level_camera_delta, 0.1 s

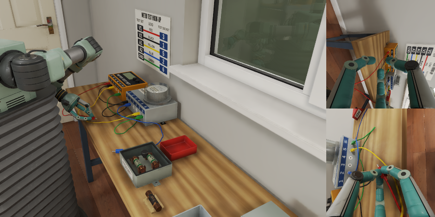R -349 603 1115, 80 58 -15, -57 81 13, 4, tips 0 -5 143, 11 2 145, -12 4 145. L -654 517 1486, 82 42 40, 14 -82 56, 28, tips 0 22 146, 19 -11 146, -19 -11 147. Base. Camera 1397, 0 45 89, 100 0 0

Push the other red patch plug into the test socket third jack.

R525456511511480499499t500510494i478492486m521490487 L500500500500500500499t500499500i500500500m500500500 B500500500
